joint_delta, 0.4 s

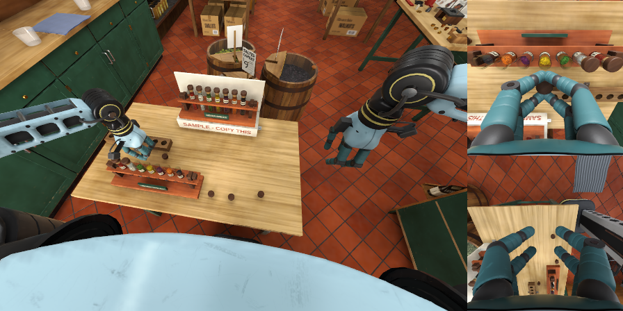R joints 119 63 -113 126 -78 85 61, 384 -220 312, 0 0 -100, -100 2 0, 30, tips 19 -23 131, 19 23 131, -19 23 131, -19 -23 131. L joints 88 87 -105 118 -99 75 122, 375 376 176, 0 0 -100, 1 100 0, 0, tips 19 5 130, 19 -5 131, -19 -7 130, -19 3 131. Torso joints 802. Base. Head 9 59. Camera 120 11 686, 50 8 -86, 16 -99 0

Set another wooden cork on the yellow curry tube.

R500500500499500500500499t500500500i500500500m500499499r500500499 L485548495547484485501500t500481488i500531479m500529481r500471479 B500500500 E501500
